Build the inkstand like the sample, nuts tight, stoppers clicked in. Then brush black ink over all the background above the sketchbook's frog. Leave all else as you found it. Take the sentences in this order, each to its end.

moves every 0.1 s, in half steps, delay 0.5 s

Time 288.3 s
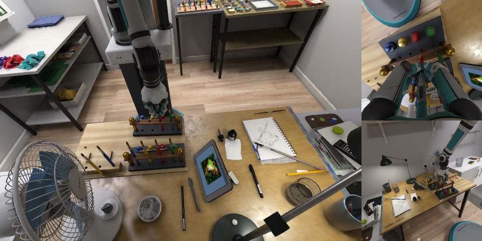C550 R472628373498600498526499404004t500490646i509498647m505508647r494509647l490497647e447487434

hold
R499500504
R498500508
R496504507
R496506505
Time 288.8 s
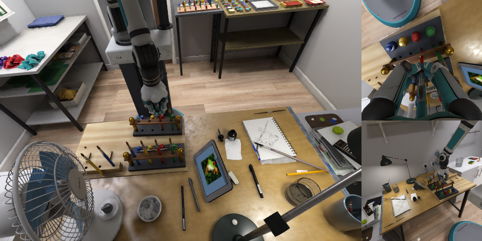C550 R472627373498600498526499404004t500490646i509498647m505508647r494508647l490497647e447486435

R497508503
R499508502
R498498501
hold
hold
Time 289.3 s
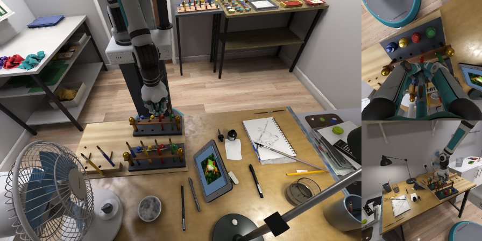C550 R472628374498600498526499404004t500490646i509498647m505508647r494508647l490497647e447486435

hold
hold
hold
R499492502
R499488502
hold
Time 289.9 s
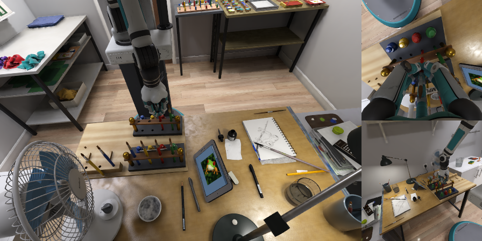C550 R472628374498600498526499404004t500490646i509498647m505508647r494508647l490497647e447486435

R498496501
hold
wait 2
R499500502
R502502501t499519487m482479481r518476477l528510479
R500504500
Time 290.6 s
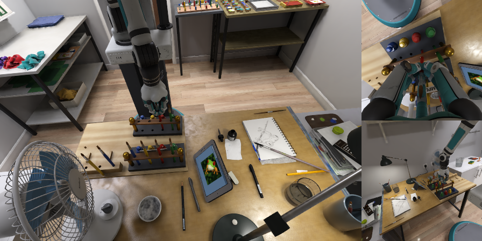C550 R472627374498600498526499404004t500490646i509498647m505508647r494509647l490497647e447486436

R498506501t499519487l527510479
R498508501t499519487
R499508502t499519487
R498498501t499519487
Rt499519487
Rt499519487
Rt499519487
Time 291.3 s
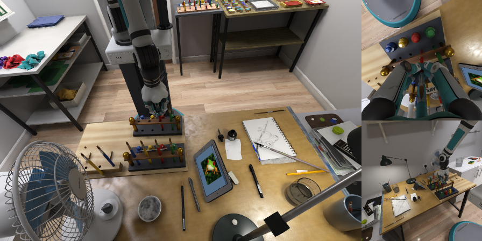C550 R472628374498600498526499404004t500490646i509498647m505508647r494508647l490497647e447487435

Rt499519487
Rt499519487
R499496502t499519487
R499492502t499519487
R499488502t499519487
Rt499519487
Rt499519487
Rt499519487
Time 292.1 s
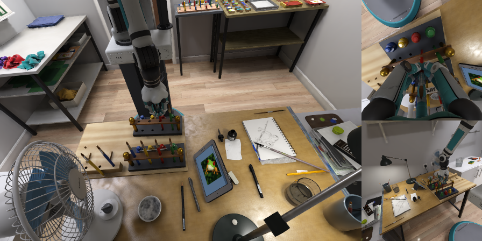C550 R472628374498600498526499404004t500491646i509498647m505508647r494508647l490497647e447487434

Rt499519487m482478480
R497498503t499519487
R493500502t499519487
R491502502t499519487
R493504502t499519487
R498506501t499519487m482479481
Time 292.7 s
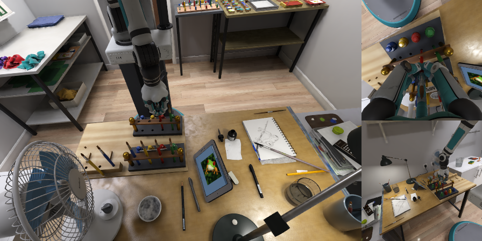C550 R472627374498600498526499404004t500491646i509498647m505508647r494509647l490497647e447486435

R499508502t499519488
R499508502t498519488
R498498501t498519487
Rt498519487
Rt498519487
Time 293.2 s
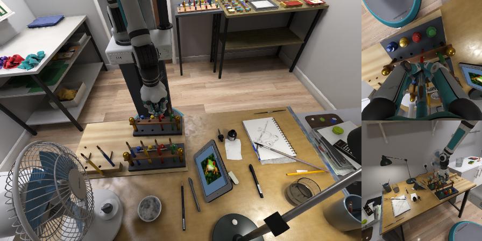C550 R471627374498600498526499404004t500490646i509498647m506508647r494509647l490497647e447486435

Rt498519487
Rt498519487
Rt498519487
Rt498519487
R497492503t498519487
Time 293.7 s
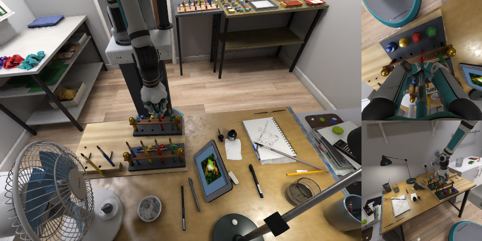C550 R471628374498600498526499404004t500490646i509498647m505508647r494508647l490497647e447487434

R497488503t498519487
R499490502t498519487
Rt498519487
Rt498519487
Rt498519487
Rt498519487
R499500502t498519487
R501504502t498519487
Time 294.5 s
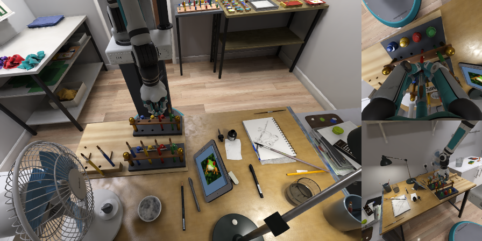C550 R471627374498600498526499404004t500490646i509498647m505508647r494508647l490497647e446486436

R501506502t498519487
R499508504t498519487
R499508504t498519487
R498498501t498519487
R498498501t498519487
Rt498519487
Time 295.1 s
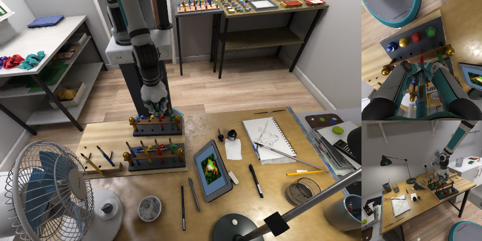C550 R472627374498600498526499404004t500490646i509498647m505508647r494508647l490497647e447486435

Rt498519487
Rt498519487i469507474
Rt498519487
Rt498519487
R499494502t498519487
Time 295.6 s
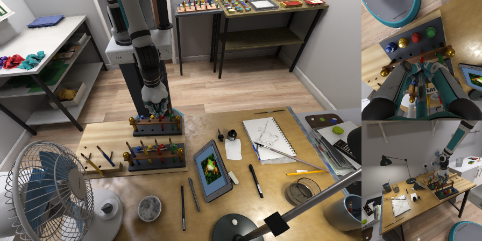C550 R472628374498600498526499404004t500490646i509498647m505508647r494509647l490497647e447487435

R499490502t498519487
R498490501t498519487
R497494503t498519487
Rt498519487
Rt498519487
Rt498519487
R496498499t498519487
R495500496t498519487
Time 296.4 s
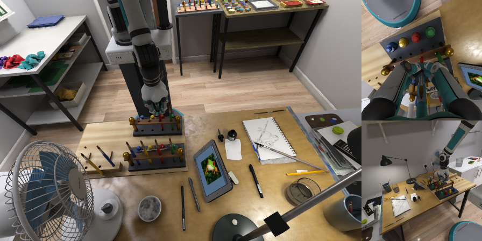C550 R472627374498600498526499404004t500490646i509498647m505508647r494508647l490497647e447486435

R494502498t498519487
R498506501t498519487
R499508502t498519487
R498508501t498519487
R498498501t498519487
Rt498519487
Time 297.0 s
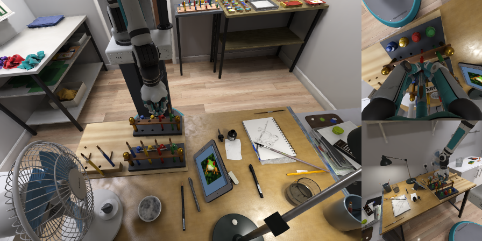C550 R472627374498600498526499404004t500490646i509498647m505508647r494508647l490497647e447486435

Rt498519487
Rt498519487
Rt498519487
Rt498519487
Rt498519487
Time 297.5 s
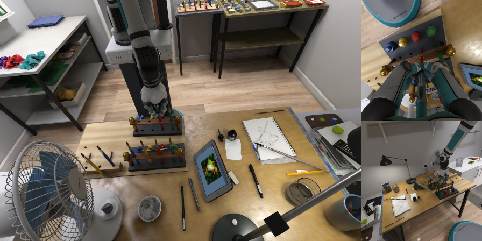C550 R472628374498600498526499404004t500490646i509498647m505508647r494508647l490497647e447487434

R498494501t498519487
R498488501t498519488
Rt498519487
R497494503t498519487
Rt498519487
R499498502t498519487
Rt498519487r519476476
Rt498519487
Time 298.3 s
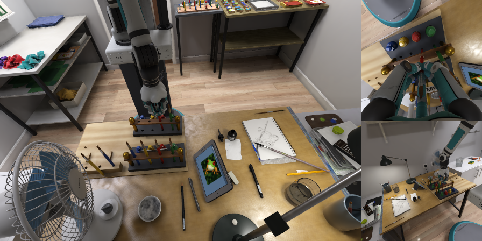C550 R472627373498600498526499404004t500490646i509498647m505508647r494508647l490497647e447486435

Rt498519487
R497500503498500499500t498519488l528510479
R496504505496500501500t498519487
R499506504t498519487
R499506502t498519487
R498508501t498519487
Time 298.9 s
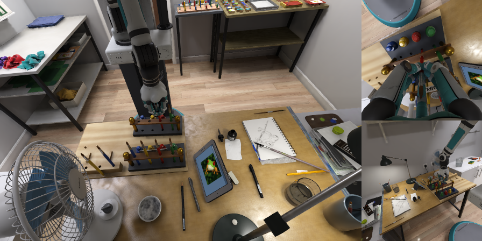C550 R472627374498600498526499404004t500490646i509498647m506508647r494508647l490498647e447486435

R498508501t498519487
R498508501t498519487
R498508501t498519487l528509479
R498508501t498519487
R498506501t498519487
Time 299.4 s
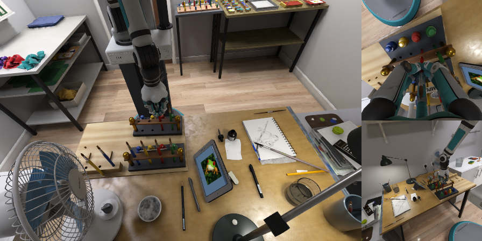C550 R472628374498600496527497404004t500490646i509498647m506508647r494508647l490497647e447486435

Rt498519487
R498502501t498519487
Rt498519487
Rt498519487
R498498501t498519487
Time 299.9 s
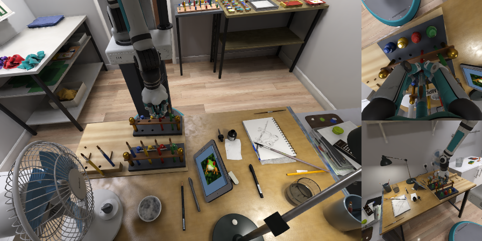C550 R471631374498600496526497404004t500490646i509498647m506508647r494508647l490497647e448487433

Rt498519487
Rt498519487
Rt498519487
Rt498515491i476506482m486484487r514481484l522508485
Rt499505497i491502495m495494496r505493495l508503496
Rt500499500i501500500m500501500r500501500l499500500
Ri501500500r499500500
Rt500499499i501500499r500500499l499500499
Ri501500499m500500499r500500499
Rt500497499i503499499m501502499r499502499l498499499
Rt500493500i506498499m505506499r497505499l494498499
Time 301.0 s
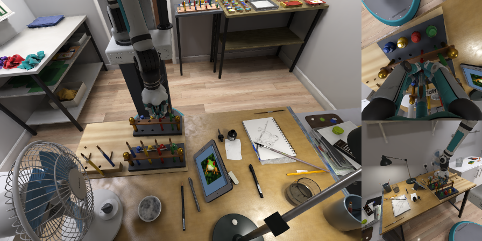C550 R471631374498600496526497404005t500490646i510498647m506509647r494509647l490497648e448487433

Rt500489500i508497499m506508499r495507499l491497499
Rt500493501i507497500r496506500l493497500
Rm503504500
hold
hold
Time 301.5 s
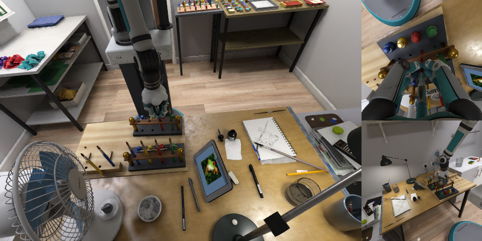C550 R471631374498600496526497404011t500487646i513497647m507511647r492511647l487496647e448488433

hold
Rm500499500
hold
hold
hold
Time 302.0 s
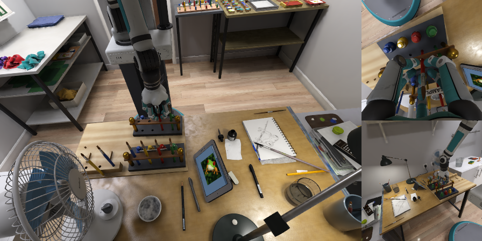C550 R471631374498600496526497404027t500478647i520493647m513518646r488517646l480493647e448488433

hold
hold
R499486502
R499468504
R497444503
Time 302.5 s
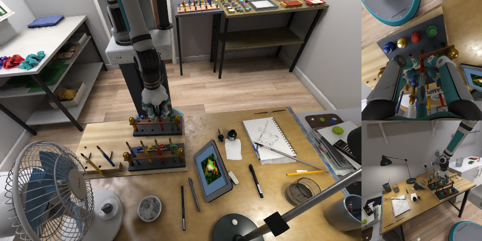C550 R471631374498600496526497404027t500478647i521493647m513517646r488517646l479493647e448488433

R498428501
R496424499
R491428495500502500500
R474442476500508500500
R454456458499512502500
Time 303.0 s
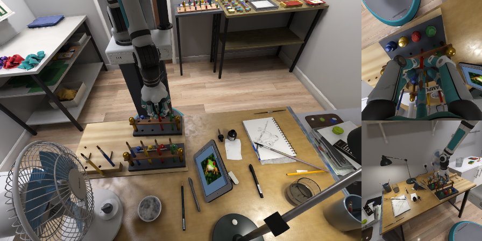C550 R472626374498600496527497404027t500478647i521493647m513517646r488517646l479493647e447486435

R438470442499514504500
R432482434497516503500
R428490431497520503500
R428494433496520505500
R430496434496520505500
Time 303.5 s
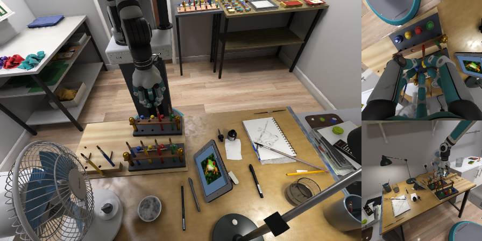C550 R468608370497600496523497403027t500478647i521493647m513517646r488517646l479493647e441481446

R430498432496522505500
R428500433498520506500
R430502434498518506500
R434504439497516503500
R441506445497512503500
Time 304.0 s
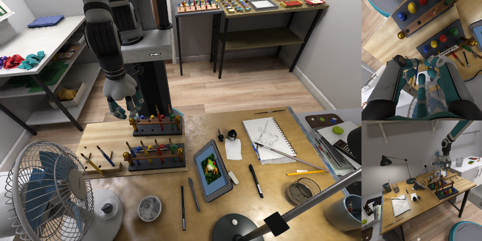C550 R449604351493600495506495400027t500478647i521493647m513517646r488517646l479493647e438483438

R453508459497508503500
R470512475499506502500
R487518488
R496522499
R499512502
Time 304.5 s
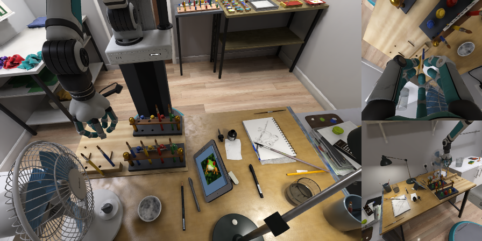C550 R430605333489599495488494401027t500478647i521493647m513517646r488517646l479493647e433490425

hold
hold
R500512500
R500526500
R500536500
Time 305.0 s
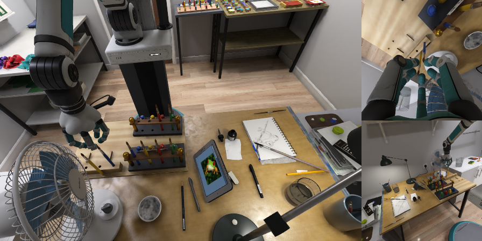C550 R424610328487599496485494401027t500478647i521493647m513517646r488517646l479493647e431495418

R499542502
R499546502
R499544502
R499540502
R498534501498500499500
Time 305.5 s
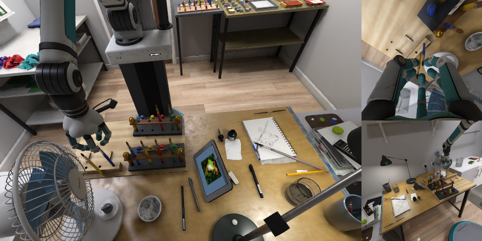C550 R425614327487599496485494401027t500478647i521493647m513517646r488517646l479493647e431496416

R498526501
R499520504
R499518504
R499514502
R498506499
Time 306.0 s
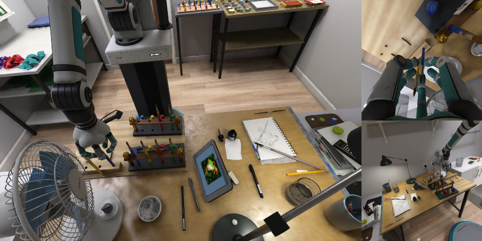C550 R425627327487599496485494401027t500478647i521493647m513517646r488517646l479493647e432501411

hold
hold
hold
Rt500504500i497501500m498498500r502497500l503501500
Rt500505500i495501500m497497500r502496500l505502500
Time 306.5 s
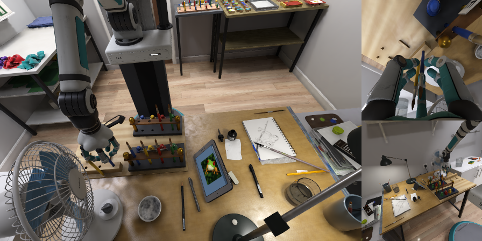C550 R425632327487599495485493401027t500478647i521493647m513517646r488517646l479493647e432504408

Rt500505500m497497500r503496500
Rt500505500i495502500m497496500r503496500l505502500
Rt500505500i495502500m497496500r503496500l505502500
Rt500505500i495502500m497496500r503496500l505502500
Rt500506500i494502500m497496500r503496500l506502500
Rt500506500i494502500m497496500r503496500l506502500
Ri494502499m497495499l507502499
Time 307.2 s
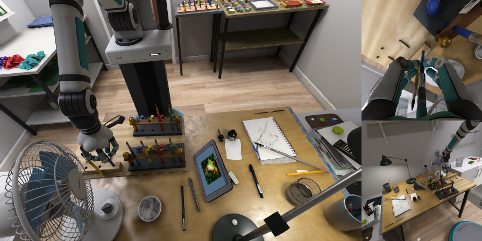C550 R425632327487599495485493401020t500483647i517494647m511515646r489514647l483495647e432504408

Rt500503498i496501498m499497498r502497498l507502499
Rt500510494i486504491m492489492r509488491l514504491
Rt500517489i477507483m486481484r514480483l523507482
R499500502t500521485i471509476m483476477r517475477l528509475
Ri472509477m483476478r517476478l528508477
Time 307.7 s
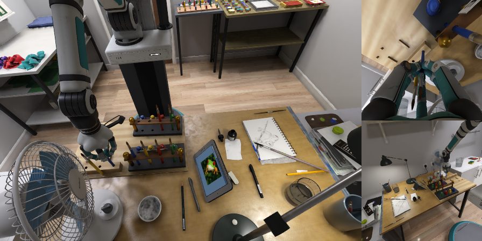C550 R425632327487599495485493401008t500489648i511496648m507511647r493510648l489497648e432504408

Ri473509478m484477479
Rt500519487i473509479m484477480r517477479
Rl527509478
hold
hold
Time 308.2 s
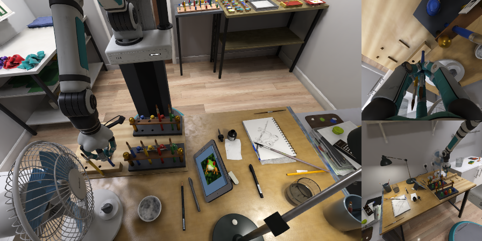C550 R425632327487599495485493401004t500491647i509497647m506509646r493509647l491498647e432504408

R498486501
R498472501
R499460504
R499456504
R499462502
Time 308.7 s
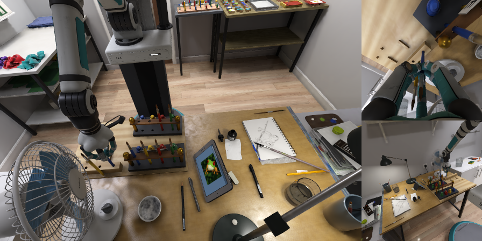C550 R425632327487599495485493401004t500492646i509497647m506509646r494509647l491497647e432504408

R498470499
R498484501
hold
hold
hold
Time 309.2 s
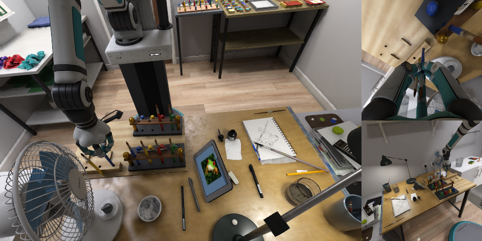C550 R425625327487599495485493401004t500492646i509497647m506509646r494509647l491497647e431501411

R499484502500498500500i474510479
R501466504
R504448516501494498500
R511440532501490498500
R522444554503484497500
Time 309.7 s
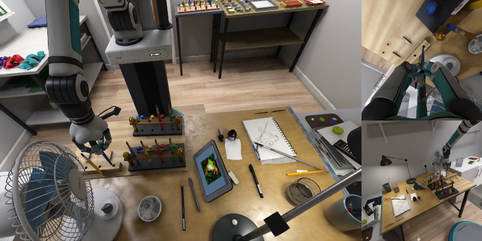C550 R425621327487599495485493401004t500492646i509497647m506509646r494509647l491497647e431499413

R531456573506480495500
R534472583506478495500
R538486586506478493500
R537494588506476493500m483477479l527510477
R537498588506476495500
